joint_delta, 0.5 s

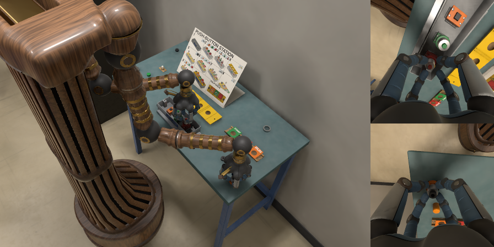R joints 18 2 39 99 -1 -100 -101, 347 -629 42, 1 0 -100, 72 69 1, 31, tips 0 -25 179, 25 0 179, 0 25 179, -24 0 179. L joints -89 19 45 90 -13 -103 -68, 413 -216 91, 0 0 -100, 34 94 0, 38, tips 0 29 179, 28 0 178, 0 -29 178, -29 0 178. Torso joints 639. Base. Camera -374 -1039 1458, 43 45 -78, 73 -68 1

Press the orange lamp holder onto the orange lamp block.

R501501499519499478495480t500509497i488500495m501486495r513500495 L597460496565529462311564t500534500i534500500m500465500r465500500
